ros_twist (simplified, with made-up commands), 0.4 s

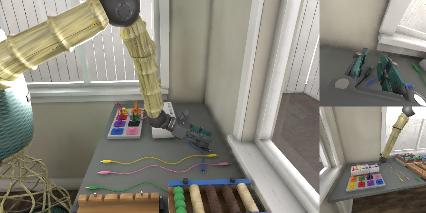R 869 -294 59, 78 -51 -36, -54 -84 0, 36. Camera 391 -962 574, 34 85 -41, 93 -38 -2

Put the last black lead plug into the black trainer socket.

twist: {linear: {x: 0.000, y: -0.001, z: -0.003}, angular: {x: 0.00, y: 0.00, z: 0.00}}
gripper: {position: 0.036}
